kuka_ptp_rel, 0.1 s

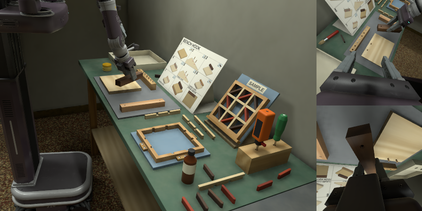R joints -3 36 77 55 -62 -19 -156, 457 -102 110, 34 31 -89, -68 73 -1, 35. L joints 24 26 50 100 95 42 7, 407 182 244, 37 -56 -74, -83 -56 1, 75. Torso joints 906. Base. Camera 335 -1444 637, 18 87 -45, 98 -17 6

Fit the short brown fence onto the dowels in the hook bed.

R: PTP_REL {A1 -1.20, A2 1.00, A3 -1.90, A4 0.83, A5 -3.15, A6 -0.33, A7 0.16}
R: GRIP(24.5)
